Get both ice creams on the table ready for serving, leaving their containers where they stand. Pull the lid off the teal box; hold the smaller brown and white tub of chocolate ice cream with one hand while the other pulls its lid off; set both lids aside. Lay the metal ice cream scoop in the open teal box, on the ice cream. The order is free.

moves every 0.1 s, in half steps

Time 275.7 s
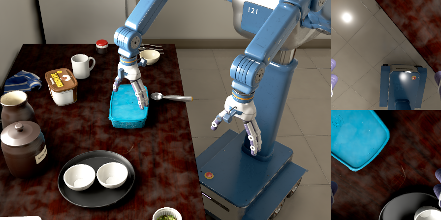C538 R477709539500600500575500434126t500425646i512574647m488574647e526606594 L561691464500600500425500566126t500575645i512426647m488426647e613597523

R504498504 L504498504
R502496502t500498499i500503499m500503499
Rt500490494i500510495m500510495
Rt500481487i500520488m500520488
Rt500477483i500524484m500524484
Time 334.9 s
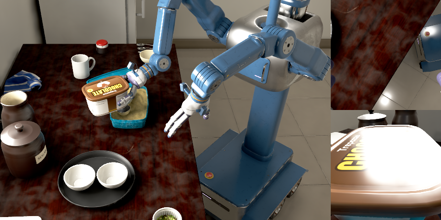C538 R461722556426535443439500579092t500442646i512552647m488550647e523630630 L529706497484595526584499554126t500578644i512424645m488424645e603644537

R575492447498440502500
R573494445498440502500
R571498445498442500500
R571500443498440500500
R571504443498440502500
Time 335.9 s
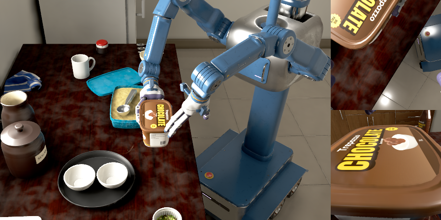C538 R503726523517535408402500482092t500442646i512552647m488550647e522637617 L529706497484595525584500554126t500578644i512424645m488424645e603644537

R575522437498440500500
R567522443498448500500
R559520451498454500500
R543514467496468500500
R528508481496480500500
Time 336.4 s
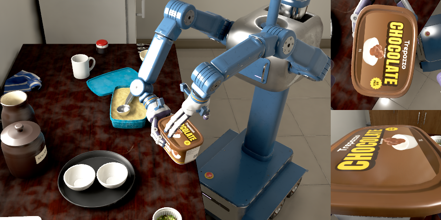C538 R519732510554536424418501443092t500442646i512552647m488550647e526650598 L529706497484595525584499554126t500578644i512424645m488424645e603644537

R516500492
R506496498498498500500
hold
hold
R502494504498500498500
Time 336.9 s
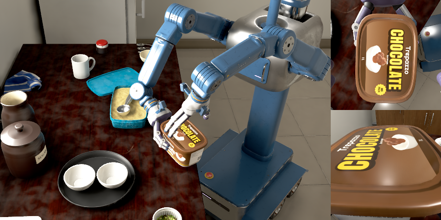C538 R521733508558535427422500438092t500442646i512552647m488550647e527652596 L529706497484595525584499554126t500578644i512424645m488424645e603644537

hold
L508506512t500498501i500501501m500501501
L506518514
L502532518500500500500
L498548520500498500500
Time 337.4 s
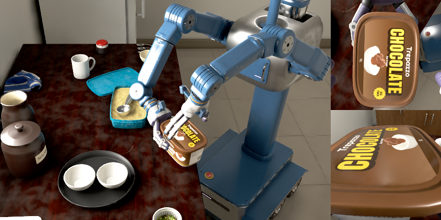C538 R521733508559535427422501438092t500442646i512552647m488550647e527652596 L528710498484595526584499555126t500576645i512424646m488424646e603645538

L498552520i500501500
L500546518
L502534516
L504522512
L504512510
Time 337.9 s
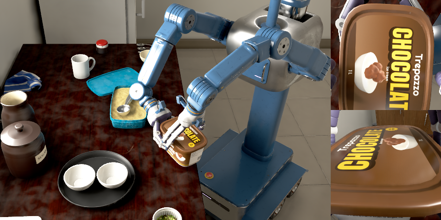C538 R521733508559535427422501438092t500442646i512552647m488550647e527652596 L527721500484595525583499555126t500576645i512425646m488425646e600647539

hold
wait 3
L506496508
hold
L508496508
hold
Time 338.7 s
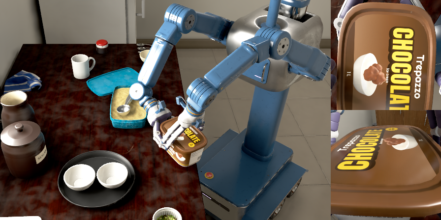C538 R521733508559535427422501438092t500442646i512552647m488550647e527653596 L527722501484595525583499555126t500576645i512425646m488425646e600646539

L506496508
hold
Lt500495501i500506501m500507501
Lt500486501i500512501m500513501
Li500512500m500513500
Lt500490500i500510500m500511500
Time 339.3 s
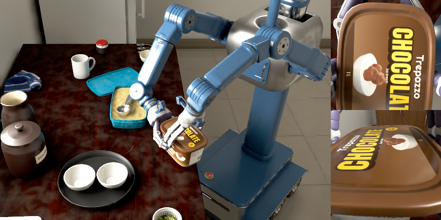C538 R521733508559535427422500438092t500442646i512552647m488550647e527652596 L527722501484595525583499555115t500566645i512434647m488434647e600646539

R504496504 Lt500497502i500503501m500503501
Lt500483505i500514504m500512504
Lt500468504i500524504m500523504
L506496506500500502500t500464503i500528504m500527504
Lt500463501i500530502m500529502
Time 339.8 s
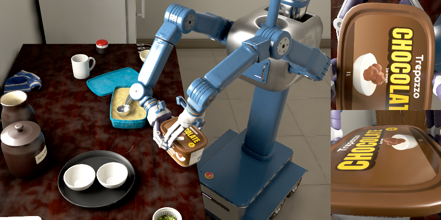C538 R521733508559534427422500438092t500442646i512552647m488550647e527653596 L527722501484595526583499555113t500565647i512435647m488436647e600646539

hold
hold
L504492508
L506486508
L506480506
L506474506
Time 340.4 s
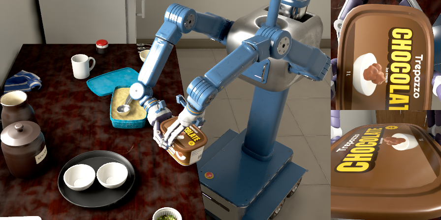C538 R521732508559534426422500438092t500442646i512552647m488550647e527652596 L527721501484595526583499555112t500565646i512435647m488436647e600646539

L506462504
L508454502
L510464504
L510470504
L508482504
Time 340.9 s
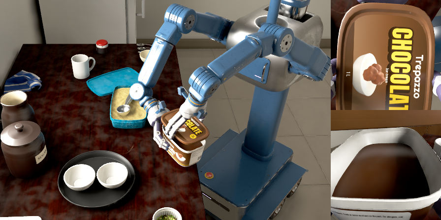C538 R521733508559535427422501438092t500442646i512552647m488550647e527653596 L527712500484595525583500555112t500565646i512435647m488436647e602644540

L508494506
hold
hold
R494490512498506500500
R484484522498516500500
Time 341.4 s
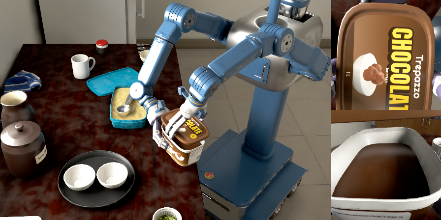C538 R520733509556534425420500440092t500442646i512552647m488550647e526652596 L527712500484595526583499555112t500565646i512435647m488436647e602644539

R467476535498528500500 L506496508
R453472547498538500500
R439468559498548500500
R433468567500556500500
R429470571500558498500
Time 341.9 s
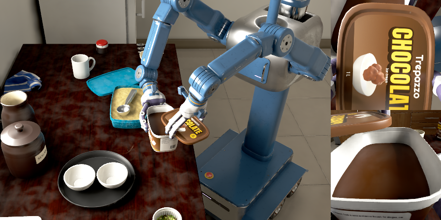C538 R504726522521534408402500478092t500442646i512552647m488550647e523639613 L527711500484595526583499555112t500565646i512435647m488436647e602644539

R429472571500558500500 L506498508
R427476571500560500500 L502506510
R427480571500560500500 L498518512500502500500
R427484569500560500500 L492534516500504500500
R425486569500562500500 L486548520500506500500
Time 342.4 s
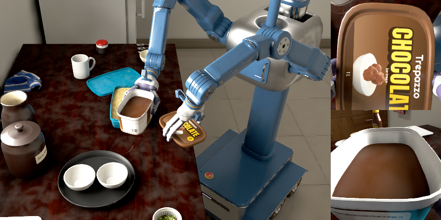C538 R485722538476535409404501526092t500442646i512552647m488550647e519633634 L526715501484595526584499554112t500565646i512435647m488436647e600646539

R423488569500562502500 L482560524500506502500
R423490567500560502500 L480568526500506502500
R425494567500560502500 L480570526500508502500
R425496567500562502500 L480568526500508502500
R423498567500562502500 L486566524
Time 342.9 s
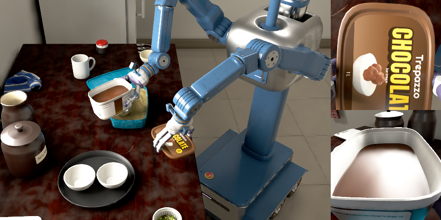C538 R462722557428536440436501577092t500442646i512552647m488550647e520631636 L517736506486595527587499549112t500565646i512435647m488436647e594658538

R421500565500562502500 L492566522500504500500
R421504565500562504500 L498558518t500464501i500531503
R421508565500564504500 L504552514
R421510563500562504500 L510538512
R423512563500560504500 L510528512
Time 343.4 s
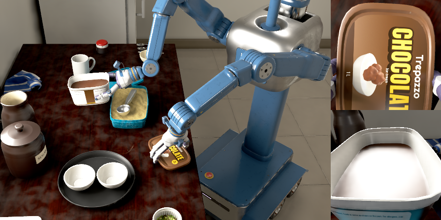C538 R439726575407536487486500599092t500442646i512552647m488550647e520635624 L515750507487595527588499548112t500565646i512435647m488436647e591668537

R421516565500562502500 L510516512
R421520563500562502500 L510508510
R423520561500560504500
R423524561502560504500
R427530559502556502500
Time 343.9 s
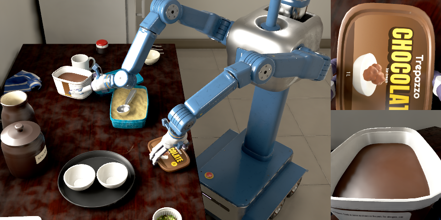C538 R418734592415536539541499591092t500442646i512552647m488550647e513652613 L515752507486595527588500548112t500565646i512435647m488436647e590669537

R437532553502548502500
R453534543500538504500
R469536533500528504500
R486530520502516504500
R498522510
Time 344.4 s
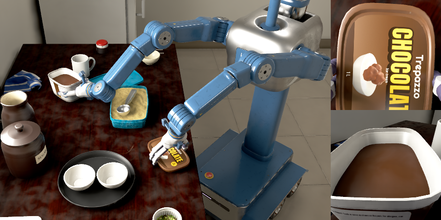C538 R407744601429536560564499577092t500442646i512552647m488550647e506676607 L515752507486595527588499548112t500565646i512435647m488436647e590669537

R506510506
R508502506
L514500512
hold
hold
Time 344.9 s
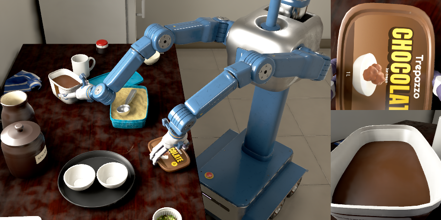C538 R407747601428534560564499577092t500442646i512552647m488550647e506679607 L515752507486595527588500548112t500565646i512435647m488436647e590669537

R508492508
hold
hold
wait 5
Rt500540496i500466496m500467495 Lt500467501i500530502
R508496508t500519501i500483500m500484500 Lt500484502i500514502m500513502
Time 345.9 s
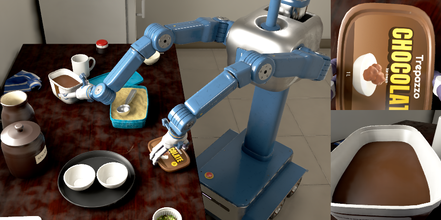C538 R407747601428534560564499577092t500442646i512552647m488550647e506679607 L515752507486595527588500548112t500565646i512435647m488436647e590669537

Rt500499500i500501500m500501500 L512498512t500501500i500499500m500500501
Rt500498500i500502500m500502500 Lt500502500i500497500m500497500
Rt500497500i500504500m500504500 Lt500503500i500496500m500496500
Rt500492500i500511500m500513500 L512498510t500507500i500492499m500492500
Rt500484498i500522498m500527497 Lt500508500i500494500m500492500
